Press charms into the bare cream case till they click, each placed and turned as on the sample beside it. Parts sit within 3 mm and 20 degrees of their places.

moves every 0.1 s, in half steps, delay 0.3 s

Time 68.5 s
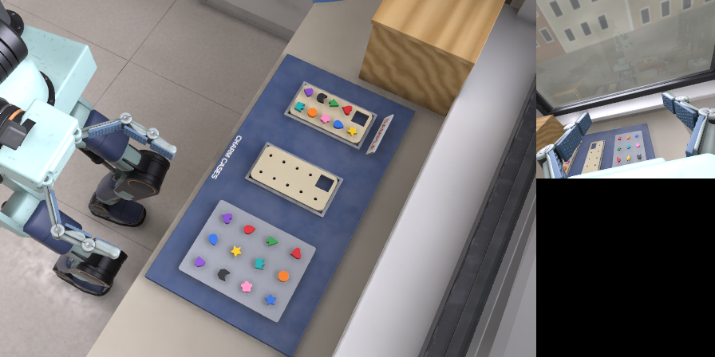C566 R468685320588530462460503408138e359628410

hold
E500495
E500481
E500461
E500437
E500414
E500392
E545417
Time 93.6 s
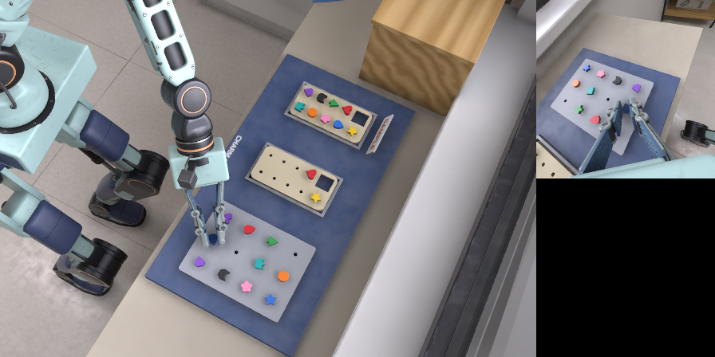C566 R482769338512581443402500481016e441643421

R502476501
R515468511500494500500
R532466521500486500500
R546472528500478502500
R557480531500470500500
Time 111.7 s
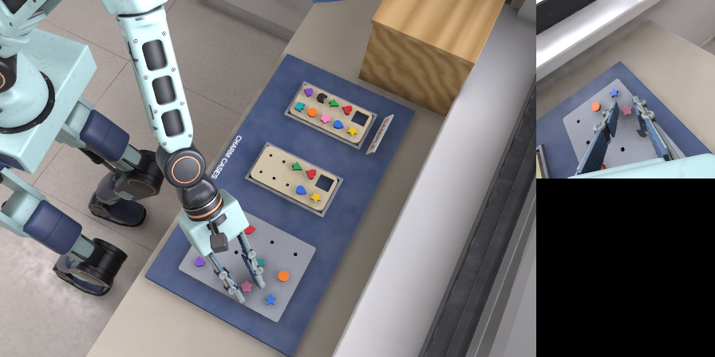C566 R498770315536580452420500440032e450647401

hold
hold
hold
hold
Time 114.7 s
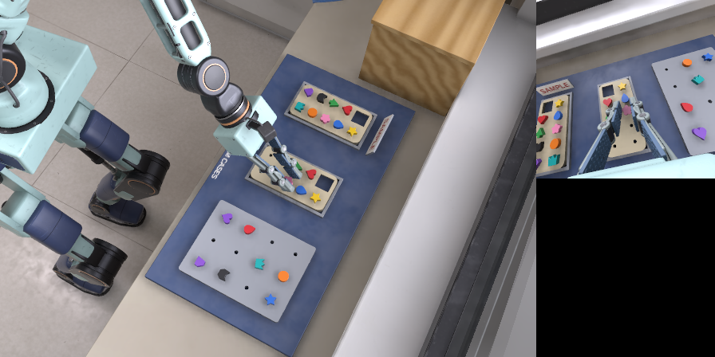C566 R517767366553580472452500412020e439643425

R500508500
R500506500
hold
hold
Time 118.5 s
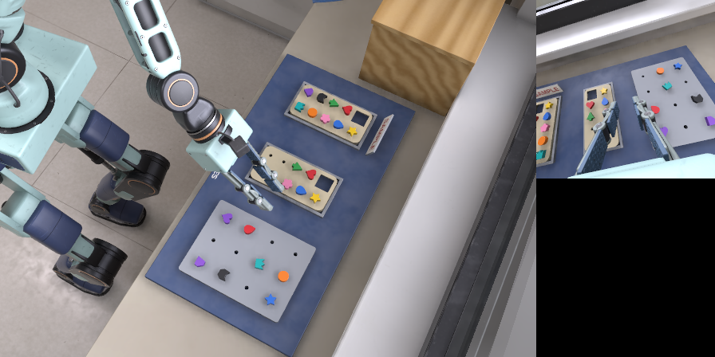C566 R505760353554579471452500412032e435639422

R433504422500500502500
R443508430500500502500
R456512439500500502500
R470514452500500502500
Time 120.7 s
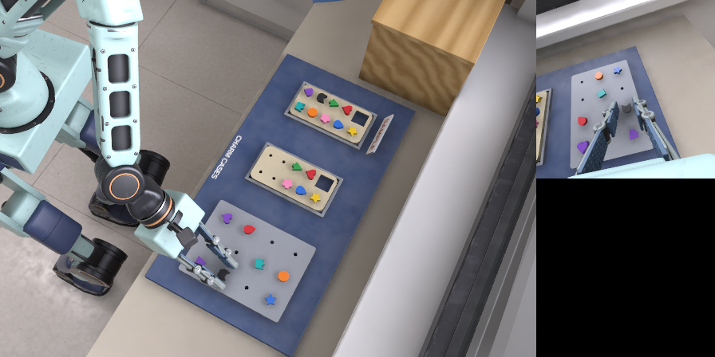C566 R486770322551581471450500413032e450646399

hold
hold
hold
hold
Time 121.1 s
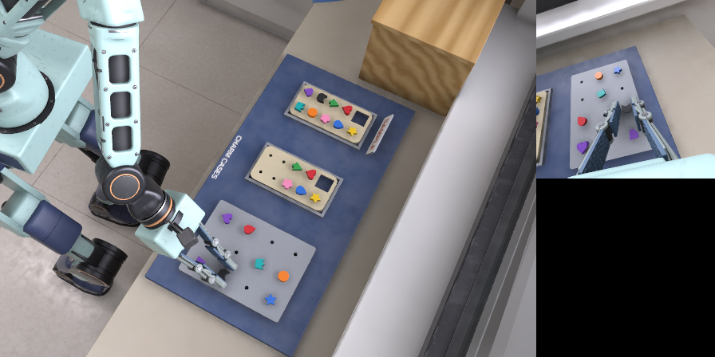C566 R486770322551581471450500413020e450646399

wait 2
R500488500
R501476504
R509468518e468474520
R520468538e461470532
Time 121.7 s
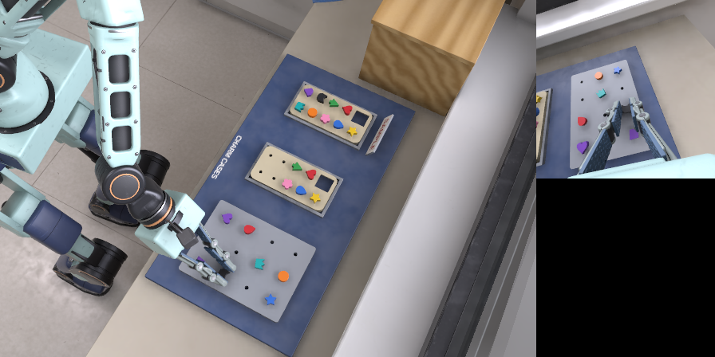C566 R486770322551581471450500413019e450646399

R532472564
R539478581
R542486588500498500500
R545492590
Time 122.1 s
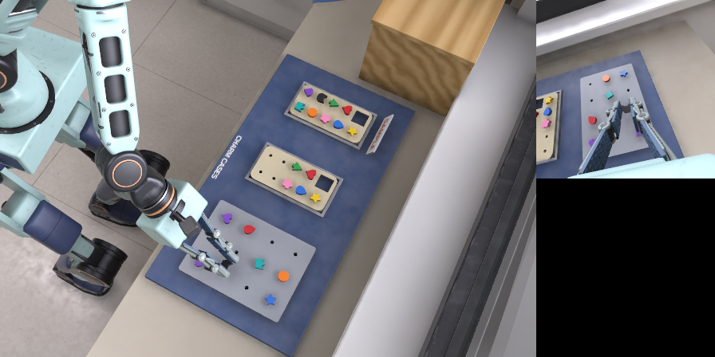C566 R488764326551581471451500413019e443640403

R545494590502498500500
R547496591
R545500590
R545502590502498500500
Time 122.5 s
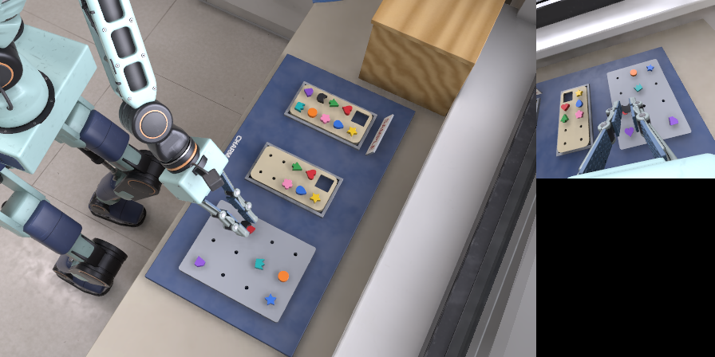C566 R497760344551581471451500413019e433635412

R544506588
R541510581
R533518566
R524522548500498500500
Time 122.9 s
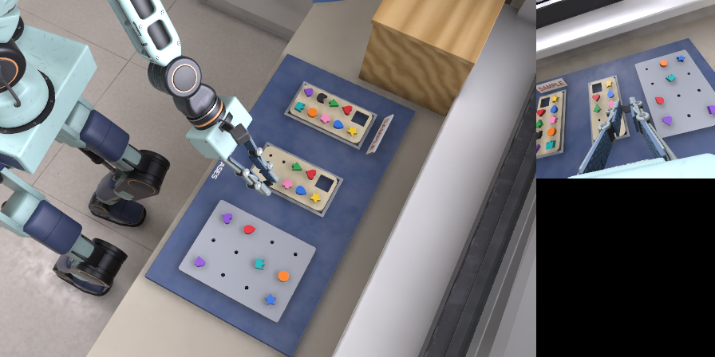C566 R507760364551581472452500412019e429635420

R514520523
R504514509
R500506502501498498500
hold
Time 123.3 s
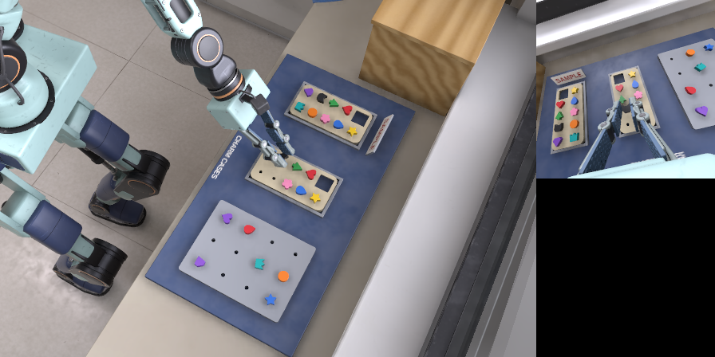C566 R515763378551581472452500412019e431639428

R500500498500500500500
hold
hold
R500506500
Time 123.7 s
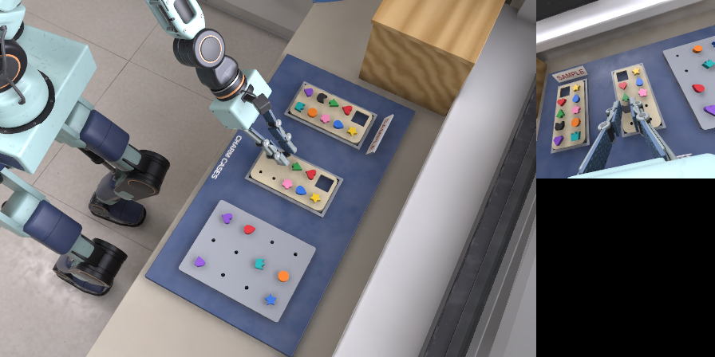C566 R515765379552581473453501412019e433641431

R500510498500502500500
R500510498
R500510500
R500510500
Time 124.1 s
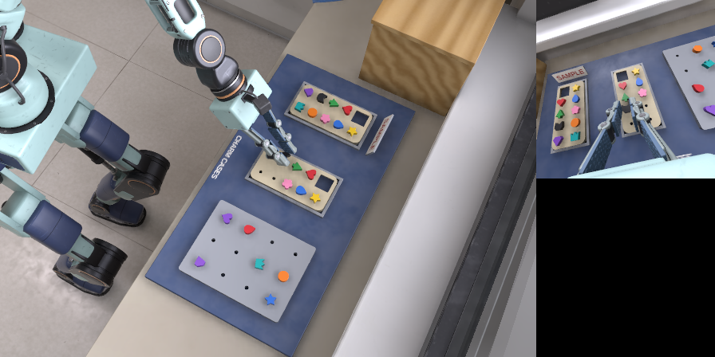C566 R515765379552581473453501412019e433641431

R500508500
R500506500
R500506500
hold
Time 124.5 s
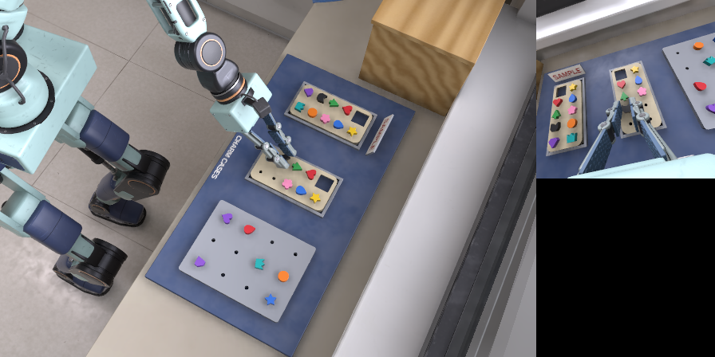C566 R515768379552581472452501412019e435643433

hold
hold
R500508500
R502516500
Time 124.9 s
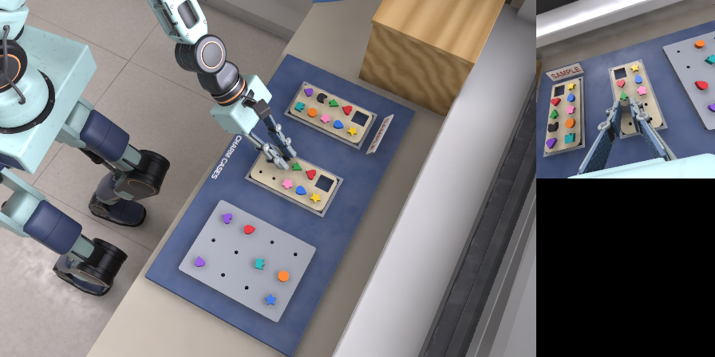C566 R515769379552581472452501412019e436644434

R502522500
R504526499
R503526497
hold
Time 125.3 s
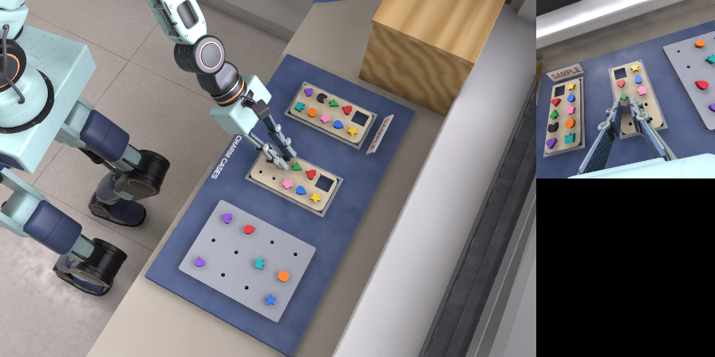C566 R515769379553580472452501412019e436645435

R502512500
R498502500
R498496500
R498492500498500500500
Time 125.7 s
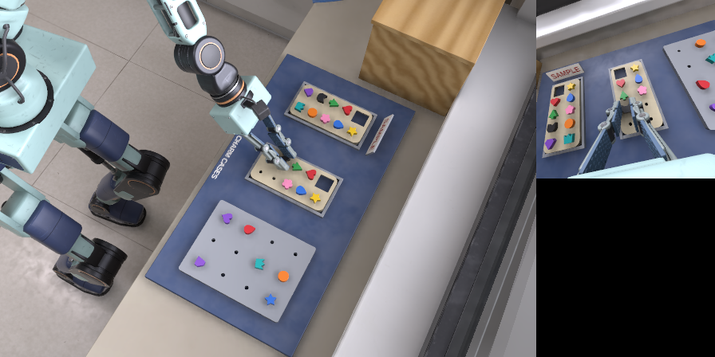C566 R515770379553580472452501412019e437646436

hold
R500496500500500500500
hold
hold
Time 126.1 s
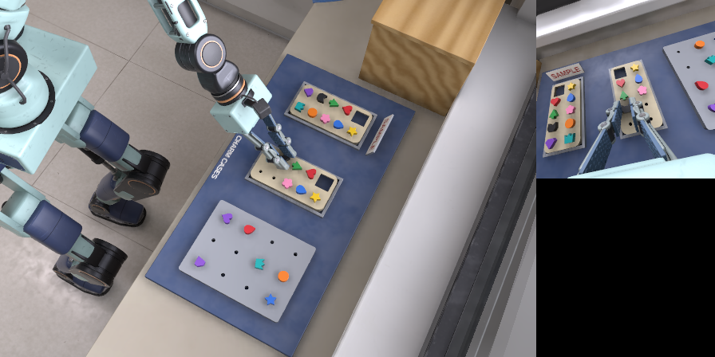C566 R515769379552581472452500412019e435645435

R500504500
R500506500
R500506500
R498502500500500500510
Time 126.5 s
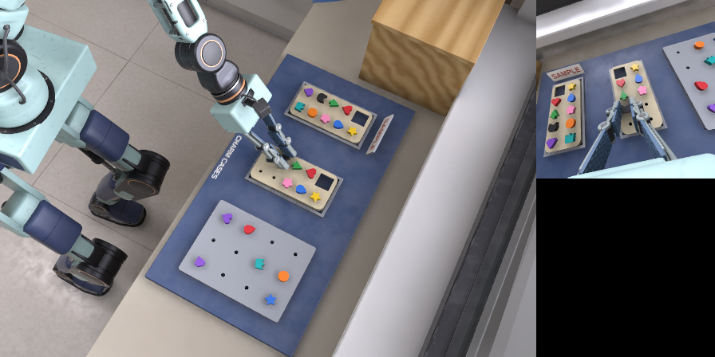C566 R515769379552581472452500412019e435644435

R498500500500500500509
hold
R500502498
hold
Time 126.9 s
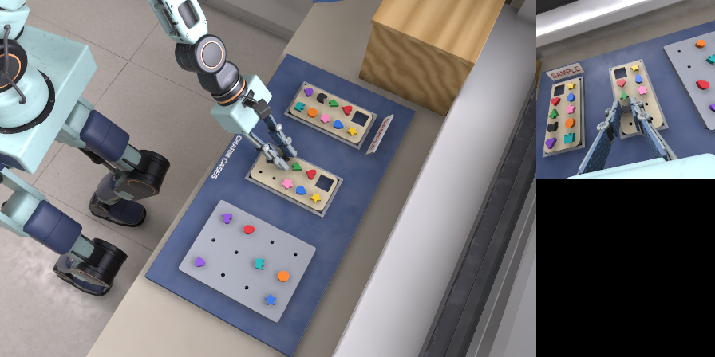C566 R515769379552581472452501412026e436645436

hold
R500490498
R499478496500500500504
R497468480
R494464460
R491468430
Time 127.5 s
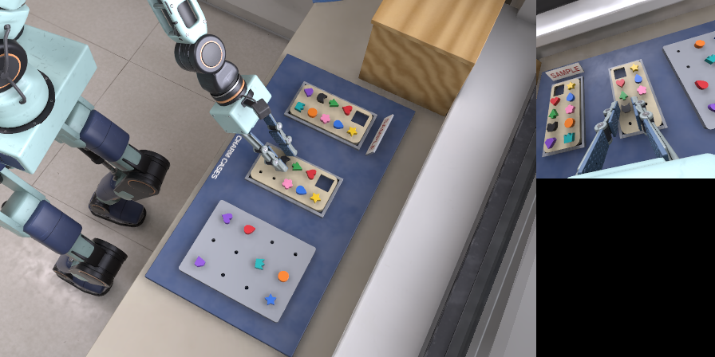C566 R515769379552581472452500412028e435645435

R487476406
R485486397
R486492394498502499500
R487496396e528508456
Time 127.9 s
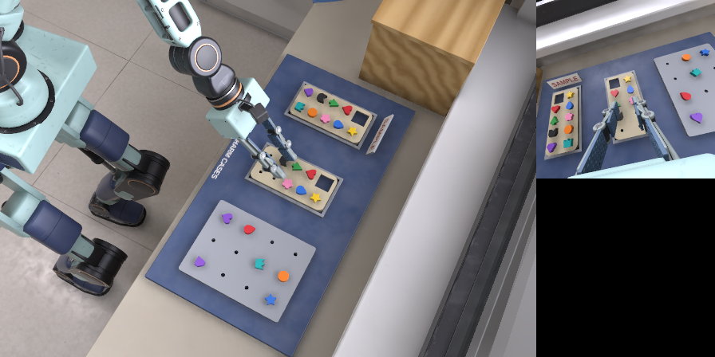C566 R514761370552581472452500412032e432638424

R489500396e531512451
R489504398e534518453
R491508405
R496510427
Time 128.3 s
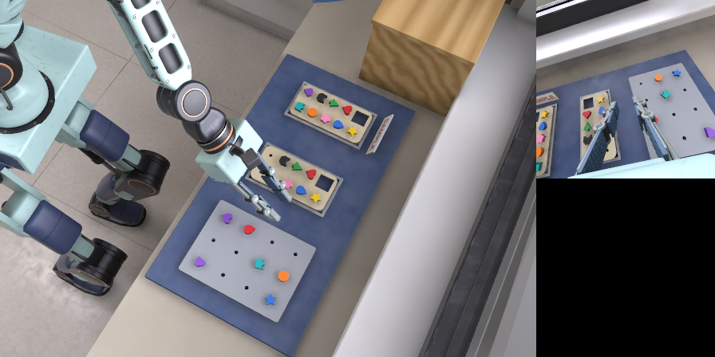C566 R511759347552580471452500413032e436637411

R501512444
R505512470
R505508486498502499500
hold
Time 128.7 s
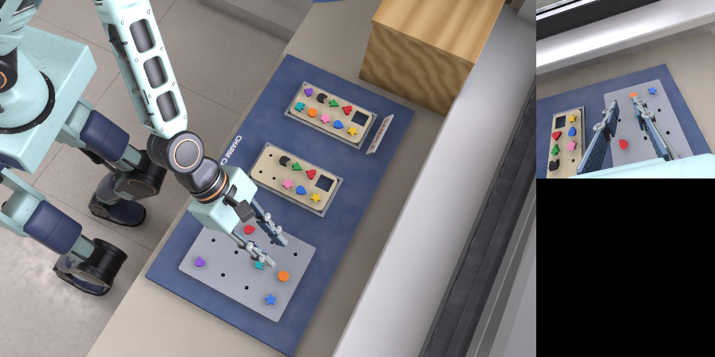C566 R509761327552580471451501413032e444641401

hold
R500500500
hold
R502502500
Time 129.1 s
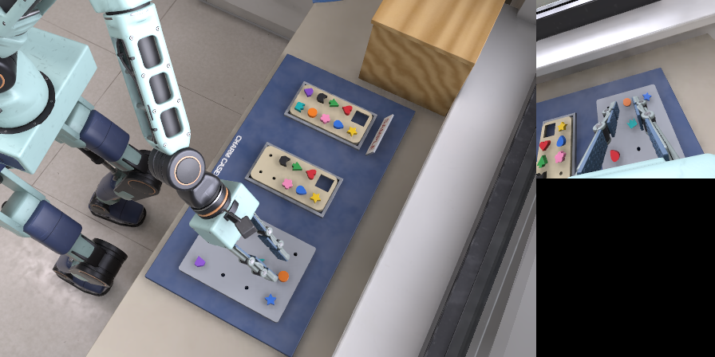C566 R510763323553580471451500413032e447644399

R509512494
R516524488
R517526487
R514522490
R513516493
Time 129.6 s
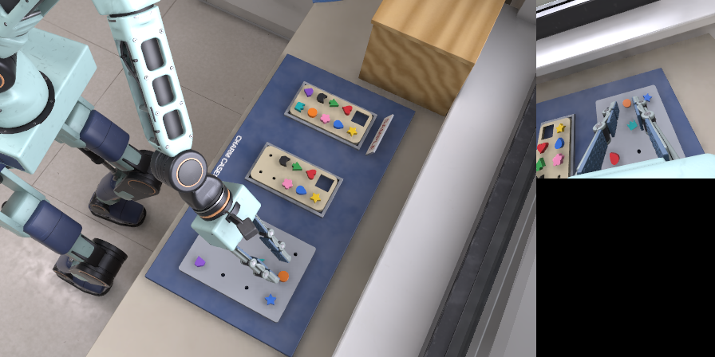C566 R511765322553580470451500413032e448645399

R507510496
R503504497
R502502500
hold
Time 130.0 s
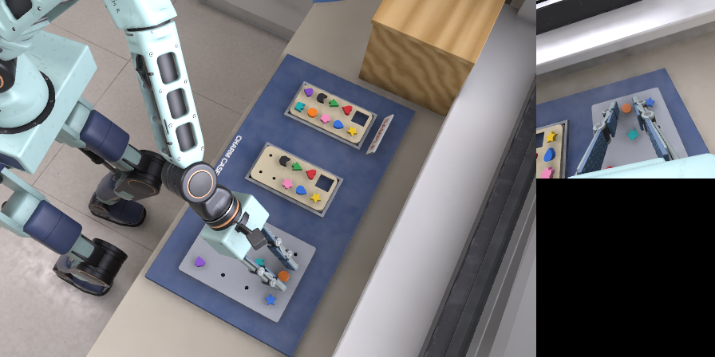C566 R514769320552580470451500413032e453650398

hold
hold
R500500500500500500468
hold
hold
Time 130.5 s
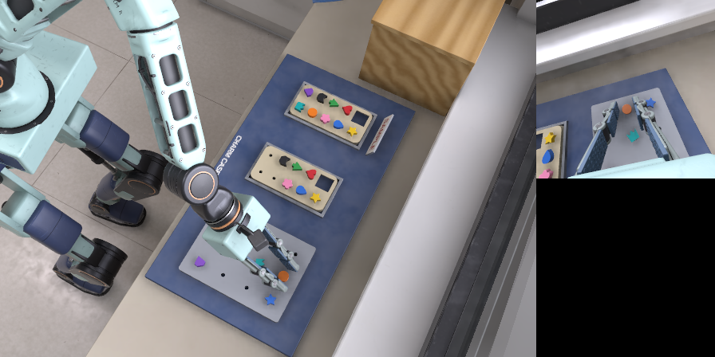C566 R514770320553580470451500413032e454651398

hold
hold
hold
hold
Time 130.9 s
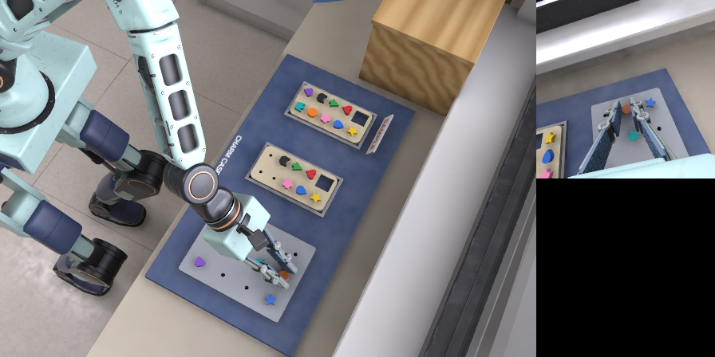C566 R514770320553580470451500413019e454651398

hold
R500488500
R499476502
R497468519
R497464540e465466523
R495470565e460464537
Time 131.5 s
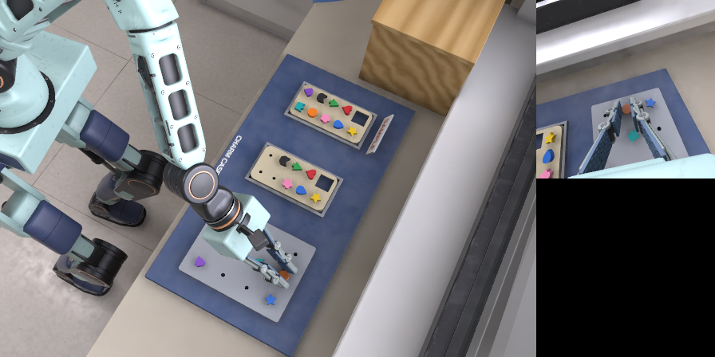C566 R514769320553580470451500413019e454650398

R494480582e457468544
R493488590e458474547
R493492590e460478547
R493496590502498501500e465484550
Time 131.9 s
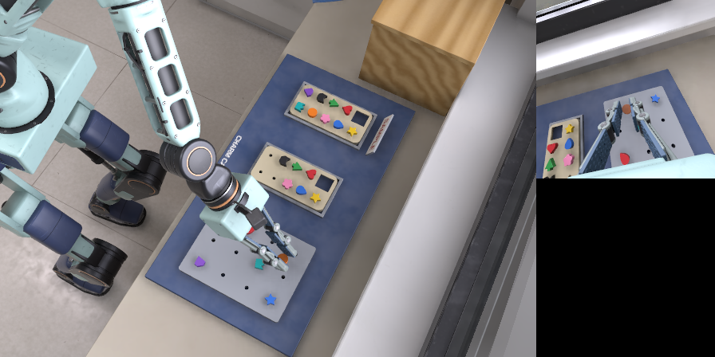C566 R514762328553580470451500413019e446643402

R492500593e468490553
R493506590e473498556
R493510588e478504561
R495518571e490514558
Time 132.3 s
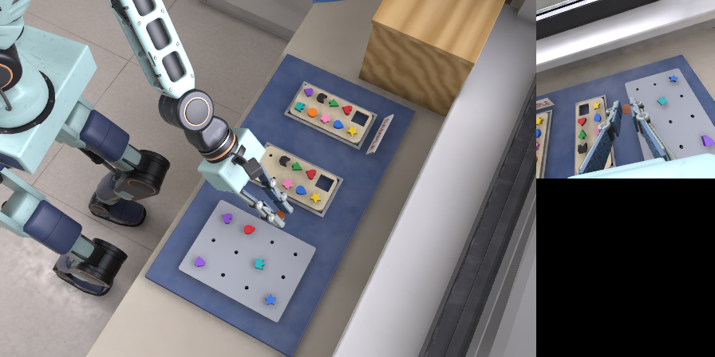C566 R512759348553580471451500413019e437638414

R496524550e502522551
R500522525500498500500e510520533
R500516510e510514516
R500510502e507506504
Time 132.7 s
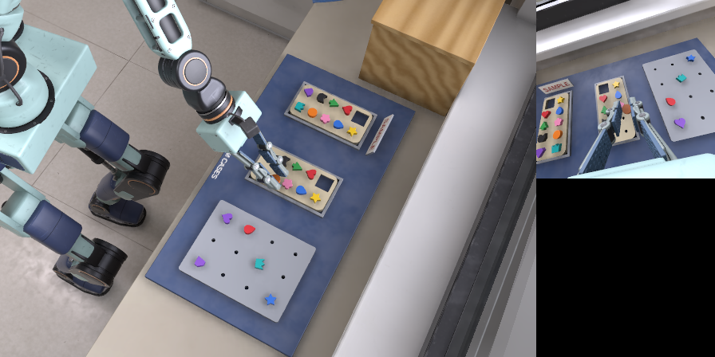C566 R510762366553580471451500413019e432639427

Re502502500
hold
hold
R498504500
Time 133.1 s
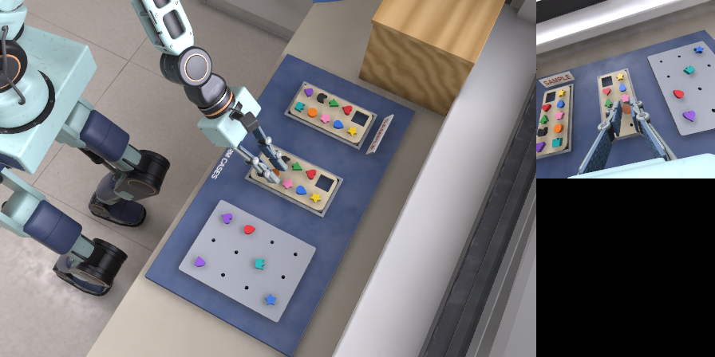C566 R510765370553580471452500412019e434642432

R498510500
R500510500
R500510500
R500508500
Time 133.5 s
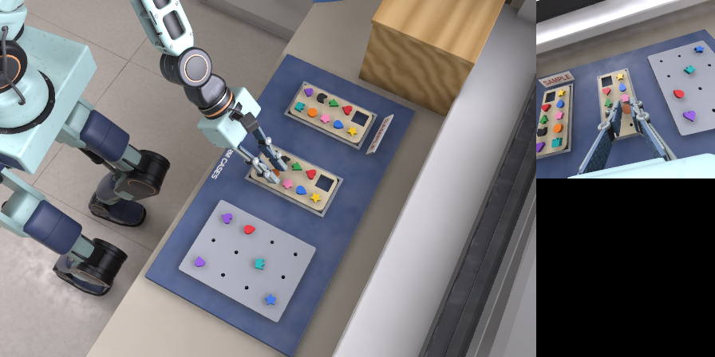C566 R510766370553580471452500412019e434642432

R500508500
R500508500
R500508500
hold
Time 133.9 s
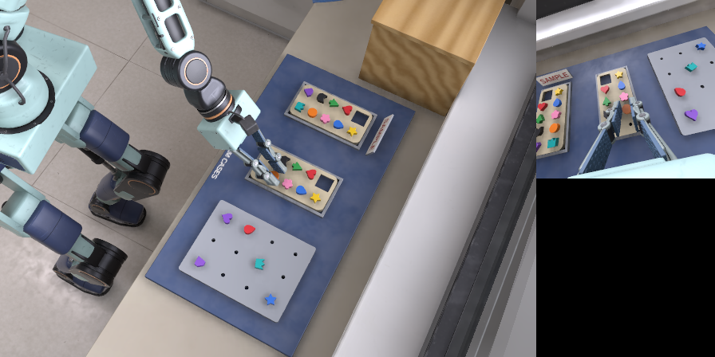C566 R510768370553580471452500412019e436645434

R500500500500498500500
hold
hold
R500508500
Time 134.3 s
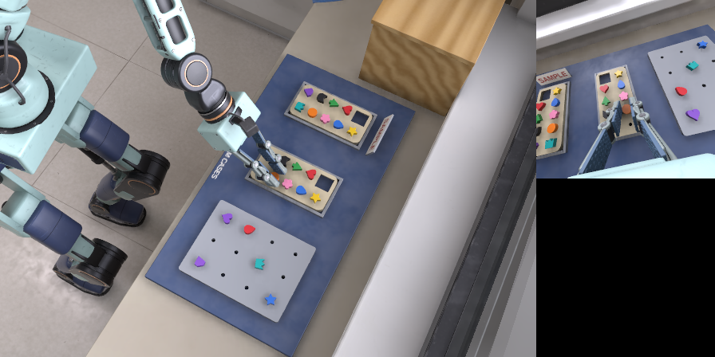C566 R510769370553580471452500412019e437646435

R502516500
R502522500500500500500
R503526497
R503528497
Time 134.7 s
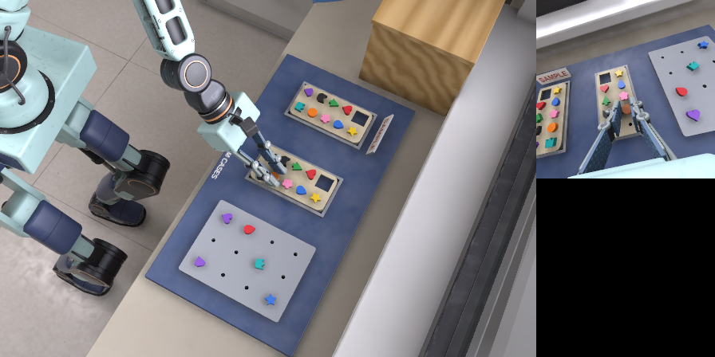C566 R510769370553580472453501412019e438646435

R502524500
R500514500
R498502500
R498496500
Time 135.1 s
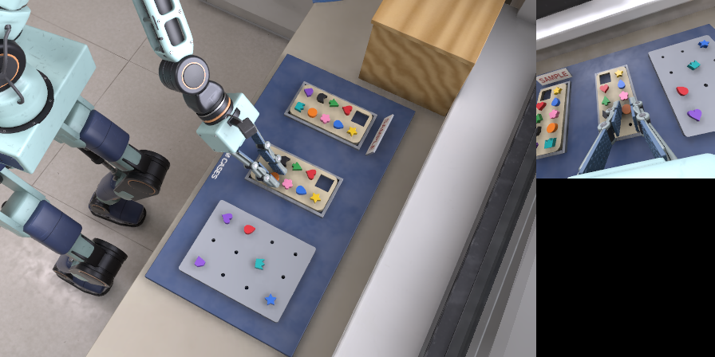C566 R510770370554579472452501412019e439648437

R498492500
hold
hold
hold
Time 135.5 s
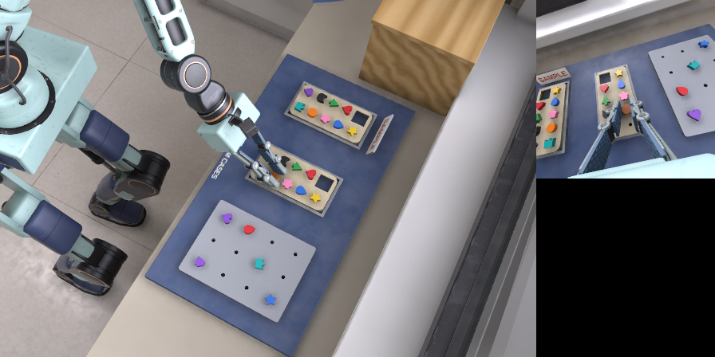C566 R510770370553580472452501412019e438647436

R500502500
R500506500
hold
R498502500500500500510
R498500500500500500509
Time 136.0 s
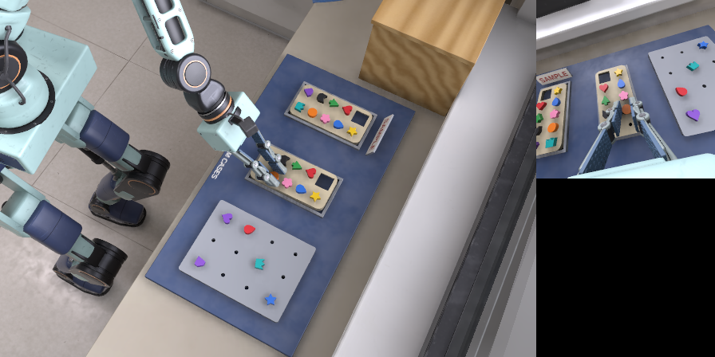C566 R510769370553580472452500412019e437646435

hold
R500502500
hold
hold
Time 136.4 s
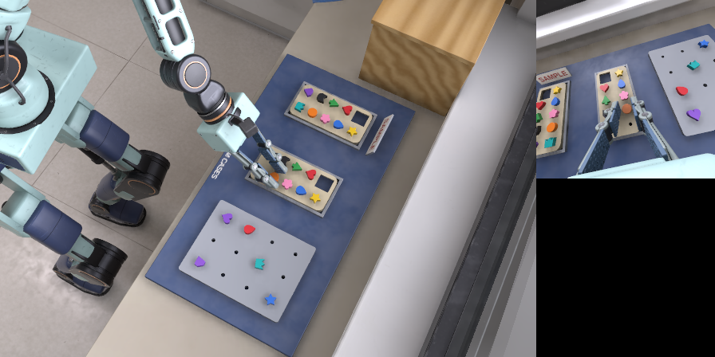C566 R510770370553580472452501412028e438647435

R500490500
R497478497500502500504
R486466487500506500500
R473464474500512500500
R460470463500522502500
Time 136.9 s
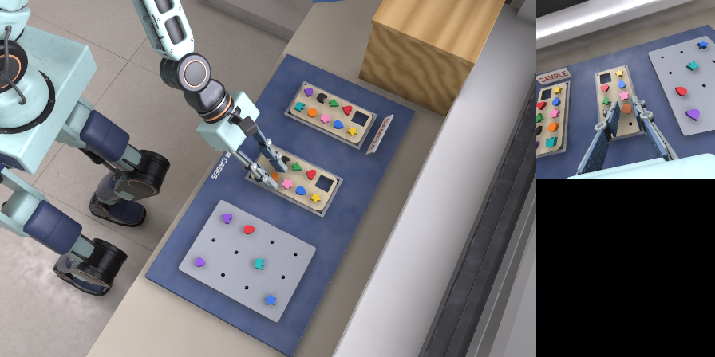C566 R510768370553580472452500412028e437646435

R451480452502530501500
R448488449502534500500
R448492447500536500500
R448494447500536502500
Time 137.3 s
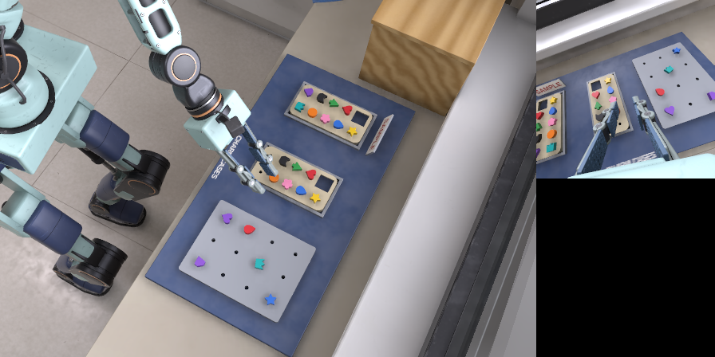C566 R503761363549580465442500419032e430638429

R448496447500534502500
R447500445500534502500
R447502445500536500500
R449506445500536500500
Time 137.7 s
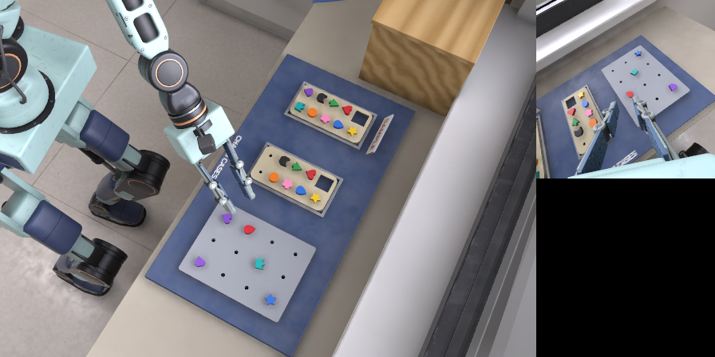C566 R492759352538581455423501437032e427636426

R452508446499534502500
R461512452499534502500e527506477
R471514460500532502500e528506472
R483510471500524500500e524508480
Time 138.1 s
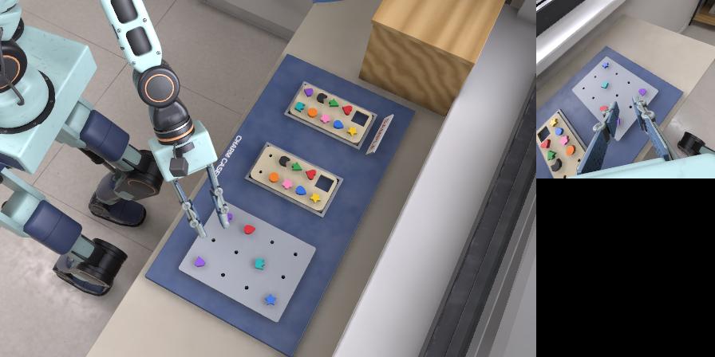C566 R480760340525581447409501459032e429636424

R493508487500514500500e514506488
R499504496e507504494
Re502502500
hold
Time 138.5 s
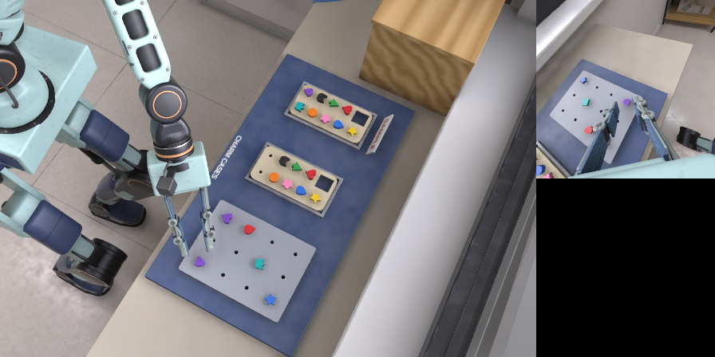C566 R475762332513581443402500479032e435638419

hold
R501512489
R505524478
R507526478
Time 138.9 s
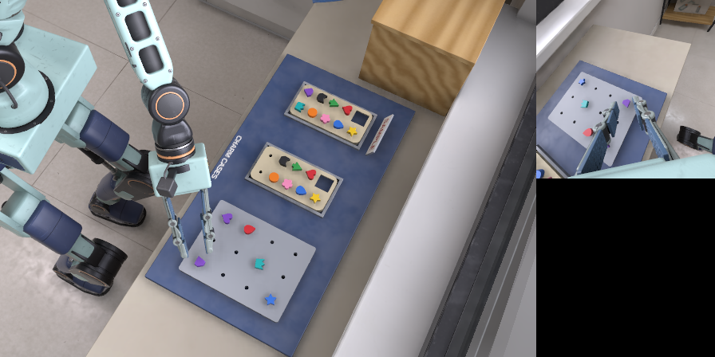C566 R475763332512581442402500480032e435638419

R504522483
R503516487
R502510491
hold
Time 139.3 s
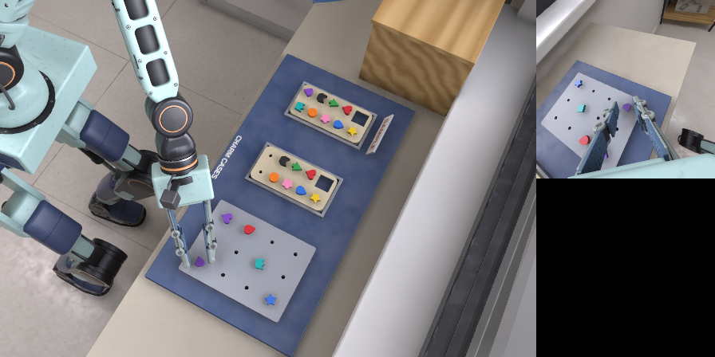C566 R476767328512581442402500480032e441642418

R500502500
R500502500500500500468
hold
hold
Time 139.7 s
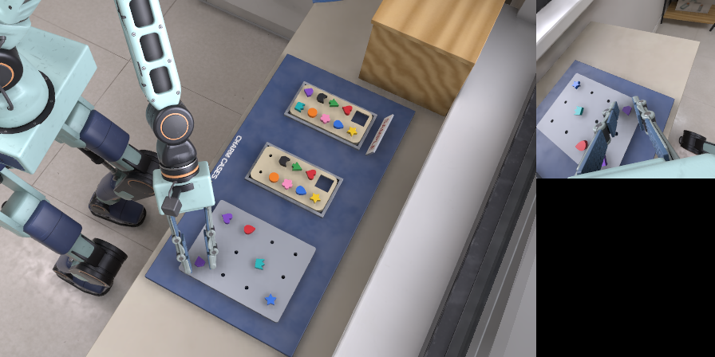C566 R476769326512581442402500480032e444644417

hold
hold
hold
hold
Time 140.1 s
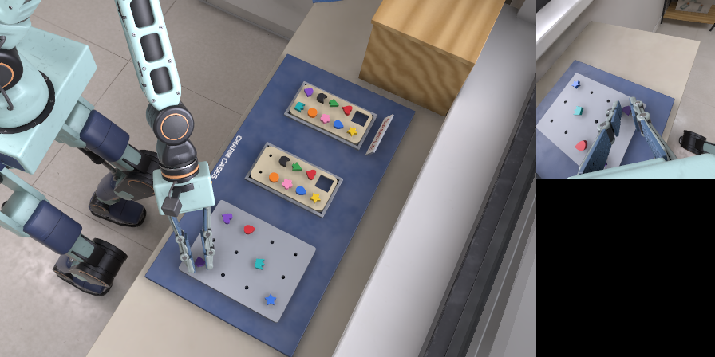C566 R476769326512581442402500480020e445644417

hold
R500488500
R500476502
R509468518500494500500
R522468538500486500500
R536472561500478500500
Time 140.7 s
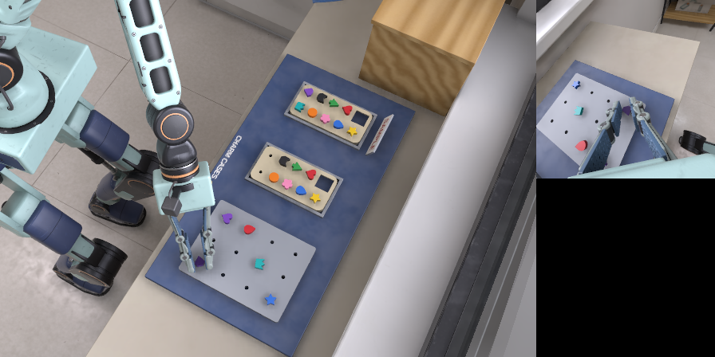C566 R476769326512581442402500480020e444643417

R548480577500470500500
R552486586500466500500
R553490588500466500500
R550494586500466500500
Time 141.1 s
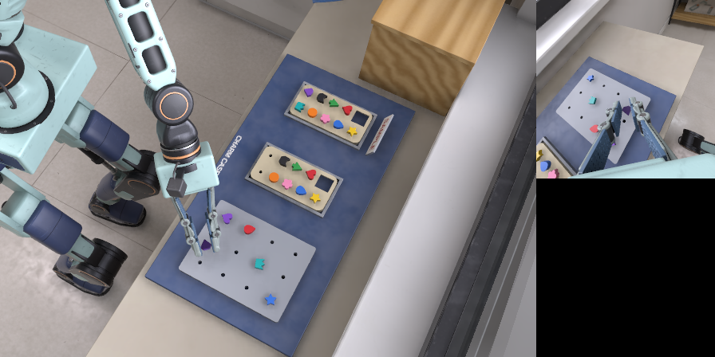C566 R481762334518581444404500470020e434637418

R552498586500466500500
R552500586500466500500
R552504586502466500500
R550506585502464500500
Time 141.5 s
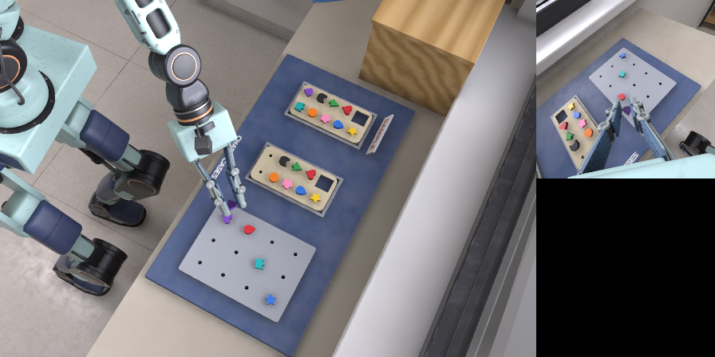C566 R492759353531581450415500447020e427635425

R548510579500464500500
R538516563500466500500
R528522545502468500500
R514518523501476498500e514524532
